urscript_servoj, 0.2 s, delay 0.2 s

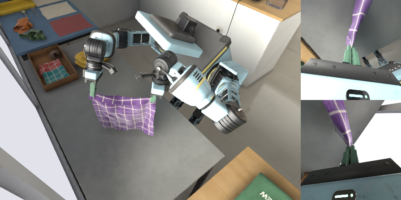R joints 140 6 -73 53 83 -93 -92, 672 -23 297, 37 18 -91, 57 73 38, 2. L joints 145 39 -72 102 110 -105 29, 474 163 299, 15 -14 -98, -66 -75 1, 2. Torso joints 314. Base. Camera 814 615 954, -38 -53 -76, -81 59 0
servoj([2.4477, 0.0961, -1.2672, 0.9217, 1.4475, -1.6209, -1.5999]) # right
rq_move(250) # right
servoj([2.5242, 0.6855, -1.2560, 1.7875, 1.9120, -1.8380, 0.5020]) # left
rq_move(250) # left
set_torso([0.314])
set_base([0.000, 0.000, 0.0000])

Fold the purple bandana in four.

servoj([2.4305, 0.1231, -1.2688, 0.9610, 1.4620, -1.6614, -1.5811]) # right
rq_move(248) # right
servoj([2.5113, 0.6705, -1.2633, 1.8264, 1.9191, -1.8282, 0.5519]) # left
rq_move(248) # left
set_base([0.000, 0.000, 0.0002])
